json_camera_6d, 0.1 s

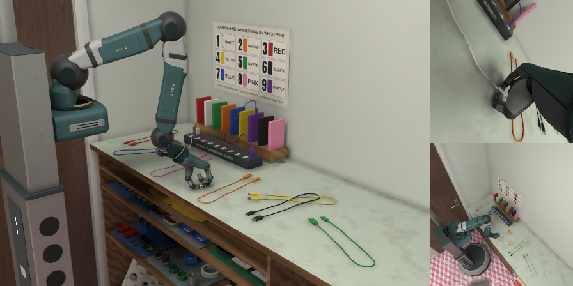R -44 161 1837, 16 98 13, 90 -19 38, 0, tips 19 36 106, 19 54 108, 7 44 66. Base. Camera 732, -1 -95 -32
{"arm": {"position": [-0.044, 0.161, 1.837], "rotation": [-0.397, -0.058, 0.916, 0.904, -0.195, 0.380], "gripper": 0.000, "thumb": [0.019, 0.036, 0.106], "index": [0.019, 0.054, 0.108], "middle": [0.007, 0.044, 0.066]}, "base": [0.000, 0.000, 0.000]}

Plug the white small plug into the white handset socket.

{"arm": {"position": [-0.043, 0.162, 1.831], "rotation": [-0.485, 0.064, 0.872, 0.850, -0.202, 0.487], "gripper": 0.000, "thumb": [0.019, 0.038, 0.105], "index": [0.020, 0.051, 0.107], "middle": [0.007, 0.044, 0.066]}, "base": [0.000, 0.000, 0.000]}
